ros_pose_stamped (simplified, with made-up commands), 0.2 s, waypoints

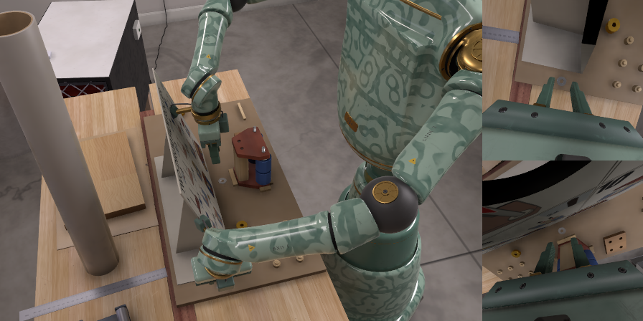R 470 -86 112, -8 2 -100, -26 -97 0, 32. L 558 225 57, -4 -35 -93, -100 9 0, 32. Base. Camera 679 791 959, -21 -68 -70, -94 33 -3
right_pose: {position: {x: 0.4702, y: -0.0861, z: 0.1122}, orientation: {x: -0.990, y: 0.131, z: 0.042, w: 0.003}}
right_gripper: {position: 0.0322}
left_pose: {position: {x: 0.5579, y: 0.2248, z: 0.0572}, orientation: {x: 0.663, y: -0.726, z: 0.121, w: 0.135}}
left_gripper: {position: 0.0316}
base: {forward: 0.0000, left: 0.0000, turn_left: 0.000}

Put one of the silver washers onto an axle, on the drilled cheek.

right_pose: {position: {x: 0.4734, y: -0.0833, z: 0.0992}, orientation: {x: -0.997, y: 0.069, z: 0.046, w: 0.001}}
left_pose: {position: {x: 0.5579, y: 0.2247, z: 0.0572}, orientation: {x: 0.663, y: -0.726, z: 0.121, w: 0.135}}
